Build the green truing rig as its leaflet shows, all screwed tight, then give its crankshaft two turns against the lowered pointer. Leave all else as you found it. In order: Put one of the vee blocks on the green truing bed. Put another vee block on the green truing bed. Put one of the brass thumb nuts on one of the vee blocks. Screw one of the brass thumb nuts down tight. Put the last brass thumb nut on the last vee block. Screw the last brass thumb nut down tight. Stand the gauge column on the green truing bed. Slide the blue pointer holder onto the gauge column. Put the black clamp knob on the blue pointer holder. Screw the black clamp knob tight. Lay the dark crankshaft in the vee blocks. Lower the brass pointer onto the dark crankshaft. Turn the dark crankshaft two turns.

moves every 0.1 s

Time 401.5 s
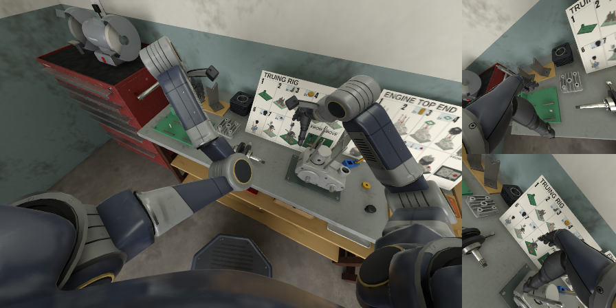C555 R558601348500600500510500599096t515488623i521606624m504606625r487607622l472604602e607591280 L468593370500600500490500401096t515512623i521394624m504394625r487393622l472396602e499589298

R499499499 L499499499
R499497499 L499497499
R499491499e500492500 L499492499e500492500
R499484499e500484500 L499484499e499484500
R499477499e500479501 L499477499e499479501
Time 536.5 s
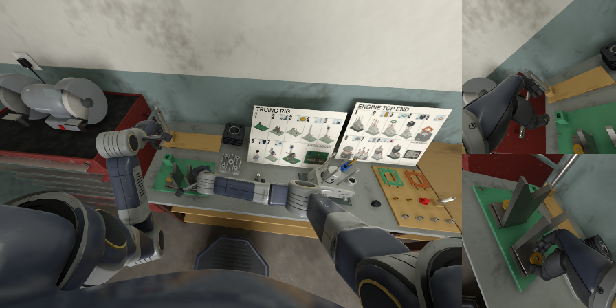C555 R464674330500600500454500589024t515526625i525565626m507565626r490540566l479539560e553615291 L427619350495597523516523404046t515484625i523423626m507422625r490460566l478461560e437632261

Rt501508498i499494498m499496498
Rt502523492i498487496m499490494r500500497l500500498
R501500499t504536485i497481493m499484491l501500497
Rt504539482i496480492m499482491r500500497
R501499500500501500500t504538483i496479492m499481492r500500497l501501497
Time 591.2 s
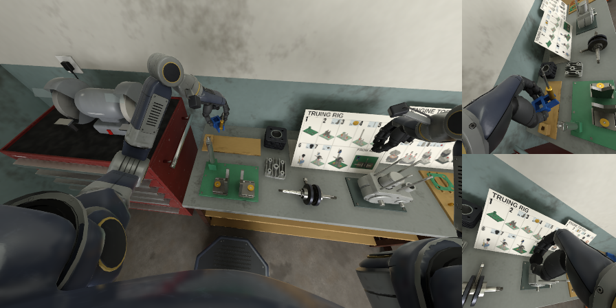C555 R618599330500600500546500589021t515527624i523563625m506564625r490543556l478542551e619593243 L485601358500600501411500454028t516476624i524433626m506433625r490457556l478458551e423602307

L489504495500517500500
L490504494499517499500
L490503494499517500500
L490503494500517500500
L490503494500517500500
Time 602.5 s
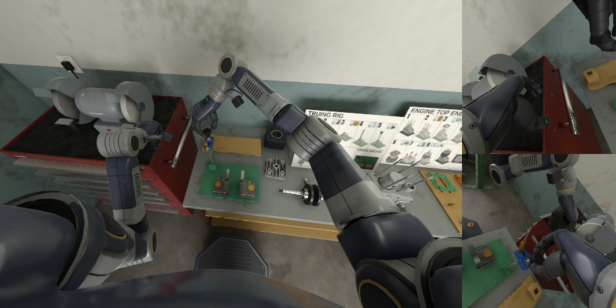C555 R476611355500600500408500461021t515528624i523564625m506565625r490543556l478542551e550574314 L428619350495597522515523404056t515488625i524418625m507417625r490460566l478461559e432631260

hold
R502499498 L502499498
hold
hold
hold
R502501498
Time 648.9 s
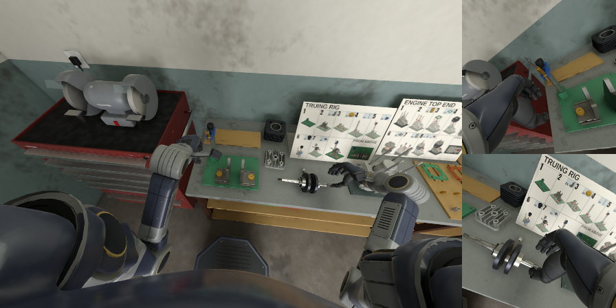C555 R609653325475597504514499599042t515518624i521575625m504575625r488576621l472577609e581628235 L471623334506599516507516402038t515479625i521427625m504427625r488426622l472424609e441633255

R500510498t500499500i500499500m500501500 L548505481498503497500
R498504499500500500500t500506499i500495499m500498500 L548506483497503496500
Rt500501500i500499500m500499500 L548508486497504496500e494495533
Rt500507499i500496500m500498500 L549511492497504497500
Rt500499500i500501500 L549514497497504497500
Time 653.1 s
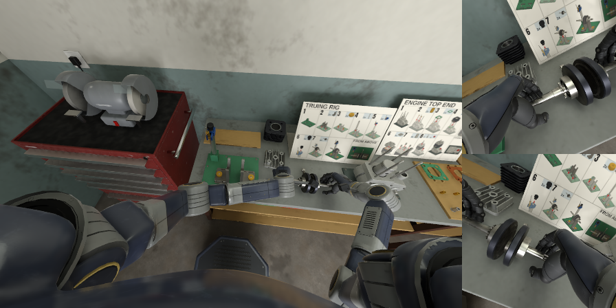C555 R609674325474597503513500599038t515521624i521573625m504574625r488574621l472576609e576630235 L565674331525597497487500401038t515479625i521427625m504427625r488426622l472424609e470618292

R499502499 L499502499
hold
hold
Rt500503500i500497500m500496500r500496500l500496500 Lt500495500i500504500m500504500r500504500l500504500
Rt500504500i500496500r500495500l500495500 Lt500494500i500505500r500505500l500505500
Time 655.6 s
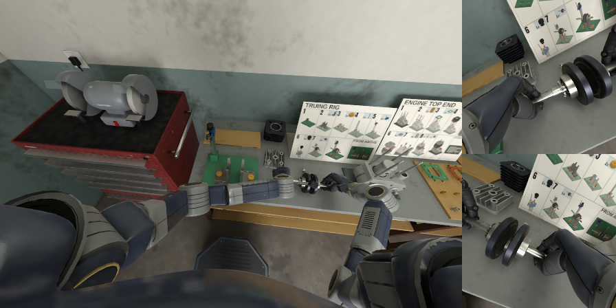C555 R608675325474597503513500599000t515544622i520553625m504546623r488548622l472550609e575630235 L564675331525597497487500401000t515453622i521446625m505450623r488451622l472449609e470618291

Rt504528485i499480490r500499500l501499500
Ri500478489m501495497 Lt505472483
hold
R500497499 L500496498
R500496499 L500495498
L500495498
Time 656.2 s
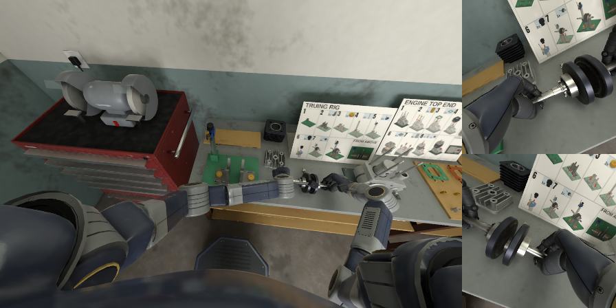C555 R609675325474597503513500599000t516544622i521553625m504545622r488547622l473549609e575630235 L564675331525597497487500401000t516452622i523446625m505450623r488451622l472449609e470618291

hold
hold
hold
hold
R498491499 L499492499
R498486499 L499487499
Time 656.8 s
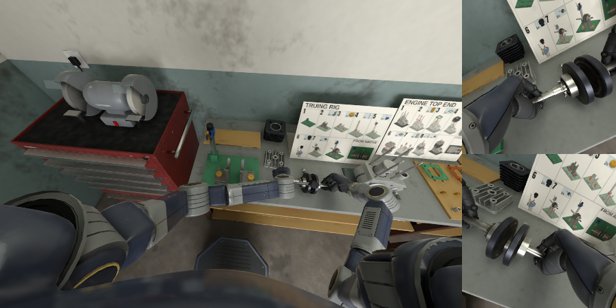C555 R609675325474597503513500599000t516544622i521553625m504545622r488547622l473549609e575630235 L564674330525597496487500401000t516452622i523446625m505450623r488451622l472449609e469618291

R498477498e508497498 L499478499i497520490
R499466498e511496497 L499468499
R499460499e513495499 L499462499
R499460498e514495500 L498460499
R498461495e514495499 L498460496
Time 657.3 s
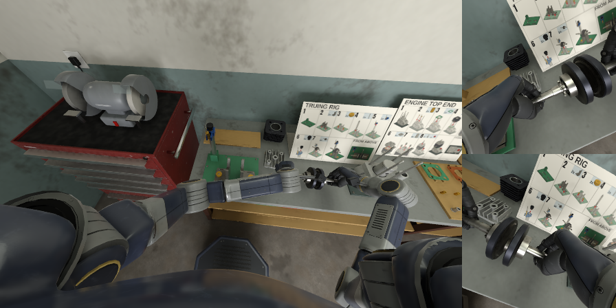C555 R609659324474597503513500599000t516544622i521553625m504545622r488547622l473549609e579628234 L564659330526597497487500401000t515452621i521445625m505450623r488451622l472449609e469617293

R498461492t504526486i498477488e512495498 L497460492
R497462484e508496495 L496463484t505472483
R496464477 L495465478
R492467475e494503499 L491468475
R487471476e485506505 L486471476
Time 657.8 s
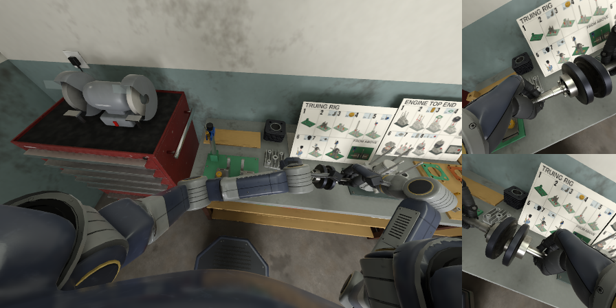C555 R607641316474597504514500599000t516544622i521553625m504545622r488547622l473549609e579628232 L563641322526597497487500401000t515452621i521445625m505450623r488451622l472449609e470616295

R478477483e482507507 L477477483500499500500
R469481492e484506505 L469482491
R462485499e484506503 L461487498
R458488503500498500500e484506503 L457489503
R456489504e482505503 L455490505e470511492
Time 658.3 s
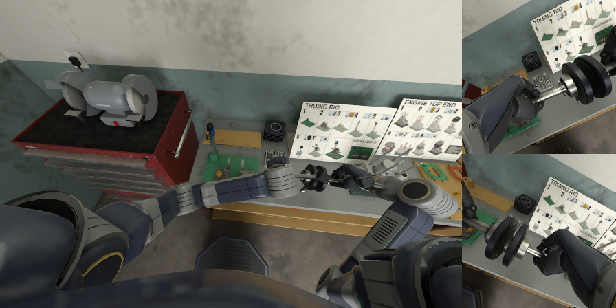C555 R591633312475597504513500599000t516544622i521553625m504545622r488547622l473549609e567632235 L546633318526597497488500401000t515452621i521445625m505450623r488451622l472449609e460621291

R456489504e483503503 L455490504e470511489
R456489505500499501500e485503502 L455490504e472511485
R456489504e487502501 L456490504e475511482
R456488504e490502500 L456490504500499501500e477511480
R456489504500499500500e494501500 L456491504e480511477
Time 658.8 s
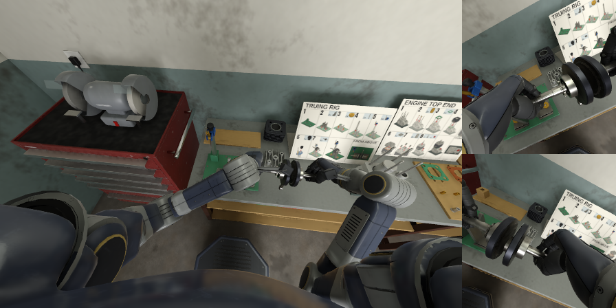C555 R567629315474596503512500599000t516544622i521553625m504544622r488547622l473549609e557633237 L523629320526597497488500401000t515452621i521445625m505450623r488451622l472449609e445627282

R456489504e501502500 L456491504e482511474
R457489504e509501501 L456490504e485510473
R457489504t503526487i498476488e519500505 L456490504500500500500e489508474
R457489504501499500500e530498511 L456490504e493506475
R457489504e538495520 L457491504e496505478
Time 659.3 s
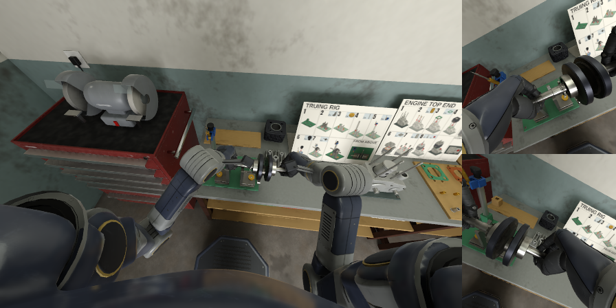C555 R543625318474597503511500599000t515544622i521553625m504544622r488547622l473549609e562633239 L499625323526597497489500401000t515452621i521445625m505450623r488451622l472449609e439632266

R459490505500499500500e538493532 L458491504e498504483
R461492506i498475487m501496498e531490538 L459492505e498503489
R464494509e522490540 L463495508e497502494
R473499514m501495498e513491532 L472501514e496501500
R484505520501499501500e507494521 L483507519500499500500e495500503
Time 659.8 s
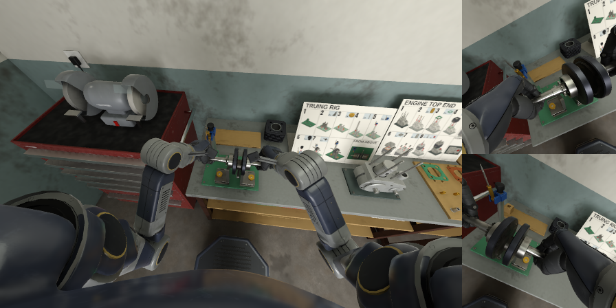C555 R523624324474597502511501599000t516544622i521553625m504544622r488547622l473549609e576628257 L479623328526597497489500401000t515452621i521445625m505450623r488451622l472449609e439633259

R494512524e504497509 L494514523e495500504
R501517525t504527486i497474486m501495497e502499502 L501518525e496499504
R503517520e500501497 L503518520e499500501
R503515512e499502495 L502516512e501501498
R502510504e499503494 L501511505e502502496
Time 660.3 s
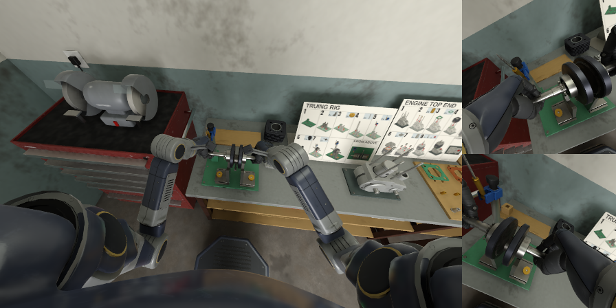C555 R522634335474596502510501600000t516544622i521553625m504543622r488547622l473549609e576628257 L478634340526597497490499401000t515452621i521445625m505450623r488451622l472449609e438633258

R501505500e499502495 L501506500e502501496
Re500501498 L500501498e500500498
Le499500500
R501496498
hold
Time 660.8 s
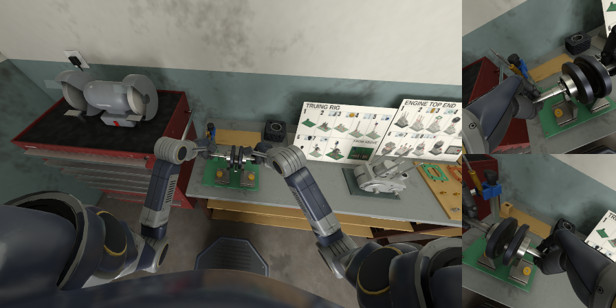C555 R522636336474596503510500600000t516544622i521553625m504543622r488547622l473549609e575629256 L478636341526597497490500400000t515452621i521445625m505450623r488451622l472449609e440633257

hold
hold
R501497497 L500498498
R501498497
L499498498
Rm501495496
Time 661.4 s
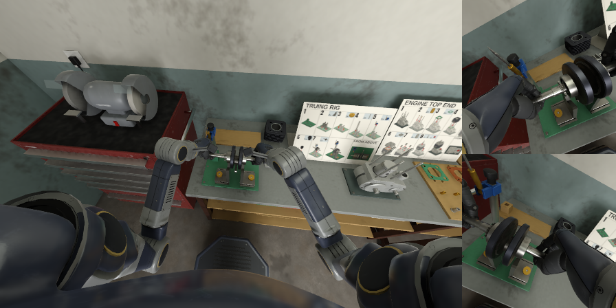C555 R522637336474596503510500600000t516544622i521553625m504543622r488547622l473549609e574629255 L478637341526597497490500401000t515452621i521445625m505450623r488451622l472449609e440633257

hold
hold
R500498498 L499499498
R499501498 L498502498
R498504497 L498505497
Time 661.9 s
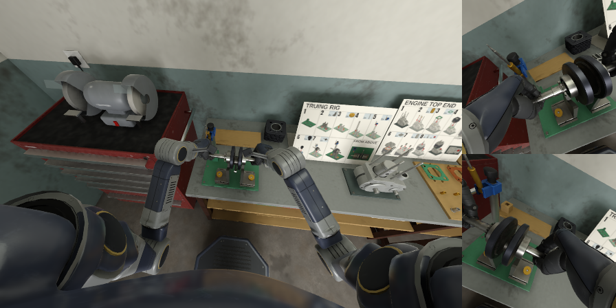C555 R522638336474596502510500600000t517543623i522552625m506543622r488547622l473549609e574629254 L478638341526597497490500400000t515452621i521445625m505450623r488451622l472449609e441633255

R498505497 L497506497
R498506498 L498507497
R499506498e499502496 L499507498
R500506498e498502495 L500507498
R500507498e497502494 L500507498
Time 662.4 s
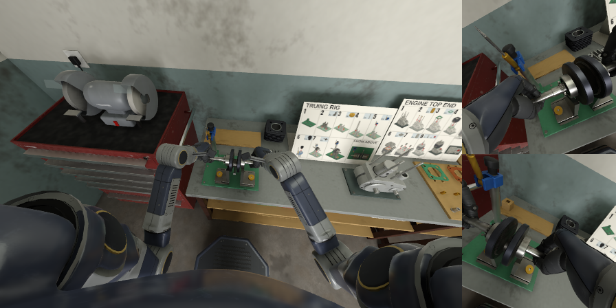C555 R521643336474596502510500600000t517543623i522552625m506543622r488547622l473549609e571631250 L477643340526597497490500400000t515452621i521445625m505450623r488451622l472449609e444634251

R500506498t502527486e496502493 L500507498
R500506498e496502494 L500507498
R500504498e497501496 L500505498
R500503498e498501497 L500504498
R501502498e498501497 L500504498
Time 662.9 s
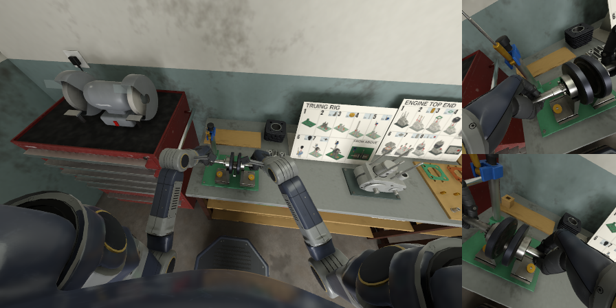C555 R521648336474596503510500600000t517543623i522552625m506543622r488547622l473549609e568632246 L477648340526597497490500400000t515452621i521445625m505450623r488451622l472449609e447634247

R501503498e499501497 L500503499
R500502498e499500498 L500501498
R500502497t502526487m499493496e499500499 L500501498
Re500500499
hold
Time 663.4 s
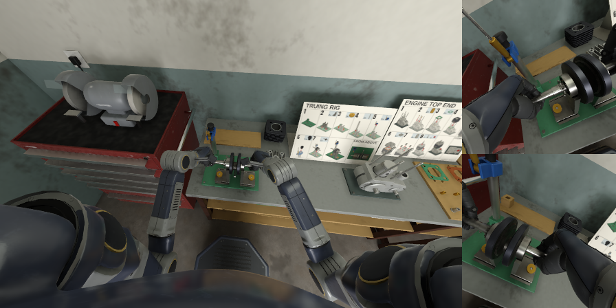C555 R521650337473596503510499600000t516544622i521553625m505542621r488547622l473549609e567632244 L477650341526597497490500400000t515451621i521445625m505450623r488451622l472449609e448633246

L500499498
Ri497473486m501496498
R501496498500500500500 L500497499
hold
hold
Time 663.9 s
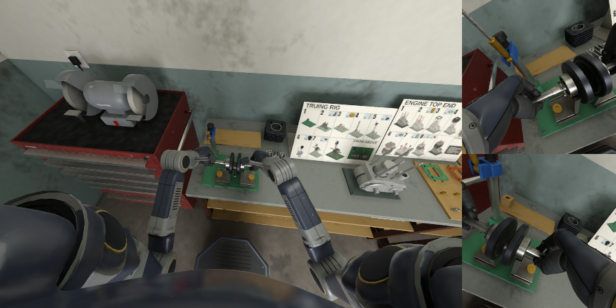C555 R521649336473596503510499599000t516544623i521552625m504541621r488547622l473549609e567632245 L477650341526597497490499401000t515451621i521445625m505450623r488451622l472449609e448633247

hold
R501496498 Li499522490
hold
Lt505473484
Lt504474484i500521490m500505497
Rt503525487i497474486 Lt505474483
Ri497473485m501497498 Li501520491
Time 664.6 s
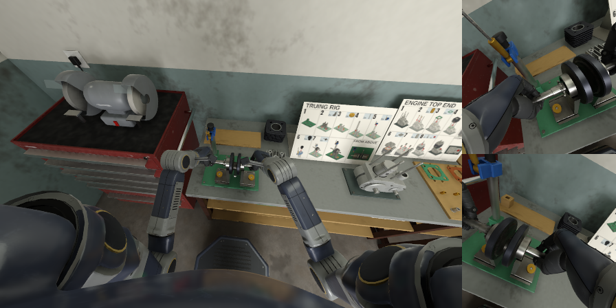C555 R521649336473596503510500599000t516543623i521552625m504541621r488547622l473549609e567632245 L477650341526597497490500401000t514451621i518444625m504450623r488451622l472449609e448633246

Lt505475483m499504498
Ri497474485 Lt505476483i503520491
Li504518492
R500499498t501513494i499486494m500498499 L500499498t503488491i504510496m500501499
Rt499499499i501501501m499500500 Lt499503499i498497501m499498501
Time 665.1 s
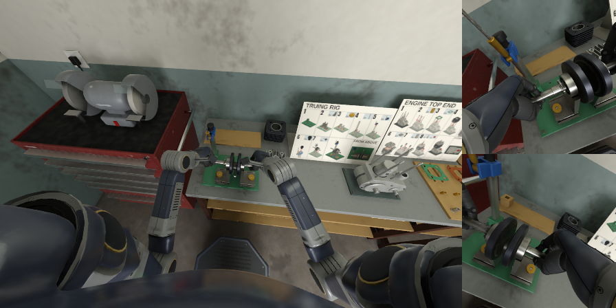C555 R522649337474596504511499599000t517543623i524552625m504541621r488547622l473549609e567632245 L477650340526597497490500400000t515451618i522445625m503451623r488451622l472449609e448633246

Rt499496499i500505501m500502500r500502500l500502500 Lt498507500i495493502m499496501r500498500l500498500
Rt498495499i498505500m499503500r500503500l500503500 Lt498508500i497493502m499495501r500497500l500497500
Rt498494500i499504500m499504500r500505500l500504500 Lt499507501i499495501m499495501r500495500l500495500
Rt498491501i500506500m499509501r499513502l500511500 Lt500513503i499492500m500489502r500488500l500488500
Rt498482502i499513500m499525503r500518501l499518500 Lt501518504i501489499m500486501r500485500l500486500
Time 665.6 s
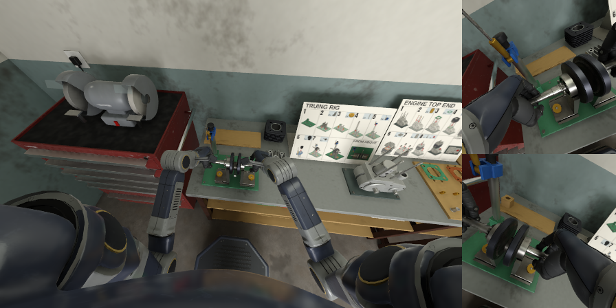C555 R521649337473596504510499600005t515534622i522560626m503549622r487557623l473557609e567632246 L477650341526597497490500401012t513464620i517434627m501440625r488442622l472440609e448634247

Rt499486502i499512500m499523503r500513500l500517500 Lt501516504i503492499m501489501l500488500
Rm500514502r500507499 Lm501491501r500495499l501491500
Rm501506501r500505499l500505500 Li502500500r500494500l500494500
Lt501501501i501501500m501497500
Rm501502501
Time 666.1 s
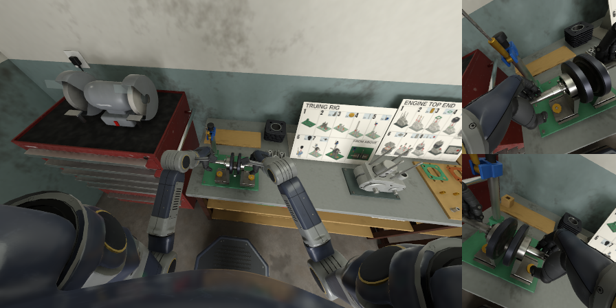C555 R521649337473596503510499600033t514522624i521571626m503569625r487570622l472572609e567632246 L477650341526597497490500401034t514477624i521429626m503429626r488430622l472427609e448634247

Rt500501500 Lm501500500
Rt501501500i500499499
Li500501499m501501499
Lm501501499
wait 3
R500500500499500500500 L500500500
hold
